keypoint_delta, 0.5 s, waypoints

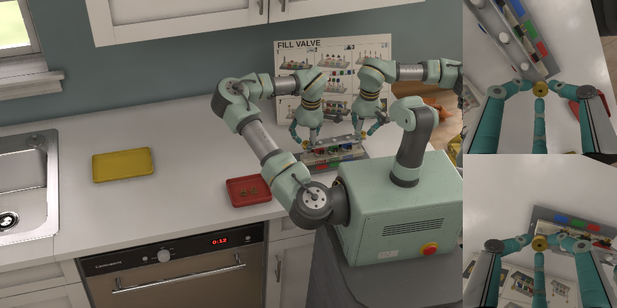R 408 1204 1366, 0 100 0, -100 0 2, 31, tips 0 -24 146, 20 12 146, -22 11 146. L 222 1203 1322, 0 100 0, 21 0 -98, 31, tips 0 24 146, 21 -11 146, -20 -12 146. Base. Camera 1312, -1 69 73, 100 2 0

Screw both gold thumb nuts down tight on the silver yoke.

R501496500464501555533501447t500498500i503501500m500501500 L500497499545500547455500455t500501501i501499500m498500501 B500500500
